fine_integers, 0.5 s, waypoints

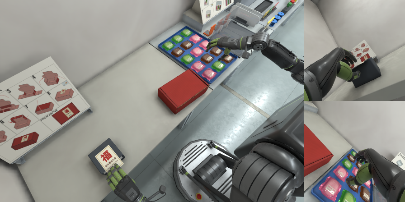R 497 -252 950, 29 12 -95, 89 34 32, 73, tips 15 3 124, 21 91 126, 4 91 125, -12 91 122, -27 92 108. L 323 505 855, 90 11 -42, -42 -5 -91, 32, tips 15 -24 124, 21 -70 125, 4 -70 125, -13 -71 121, -27 -72 109. Base. Camera 181 429 1597, 39 -29 -87, -60 -80 0
49722,-25242,95049,16633,24199,3965,7270,1541,312,12410,2093,9076,12559,377,9087,12539,-1218,9066,12173,-2731,9245,10796,32319,50537,85525,-15948,14073,-8986,3169,1530,-2357,12412,2119,-7014,12521,408,-7038,12517,-1270,-7063,12142,-2710,-7228,10925,0,0,0

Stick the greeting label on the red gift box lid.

49734,-25247,95033,16634,24201,3972,7240,1545,305,12409,2088,9043,12482,379,9033,12527,-1216,9084,12173,-2716,9220,10811,32877,50629,85303,-15972,14082,-8961,3140,1492,-2352,12421,2117,-7019,12519,429,-6989,12516,-1271,-7128,12135,-2706,-7280,10925,-5,1,0
